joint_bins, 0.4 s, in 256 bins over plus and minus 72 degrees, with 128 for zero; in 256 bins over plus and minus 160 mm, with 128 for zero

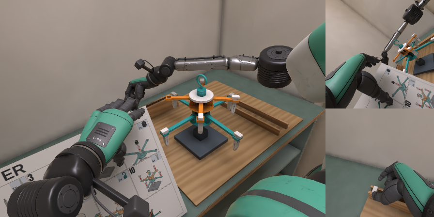R joints 105 2 -102 42 100 -36 51, 735 107 115, -1 57 -82, 100 2 1, 21, tips 15 22 125, 15 72 126, 7 43 74, -10 40 66, -21 39 59. L joints 5 49 45 136 108 -68 -33, 406 249 266, 54 -39 -74, -34 70 -62, 96, tips 15 12 123, 21 -106 124, 4 -106 125, -13 -107 122, -28 -104 102. Torso joints 184. Base. Camera 75 360 565, 70 -43 -57, -57 -82 -9

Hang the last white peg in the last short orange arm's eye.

127 128 128 128 128 129 129 55 128 128 128 128 128 128 128 128 128 128 128 128 128 128 128 128 128 128 128 128 128 128 255 128 128 128 128 128 128 128 128 128 128 128 128 128 128 128 128 128 128 128
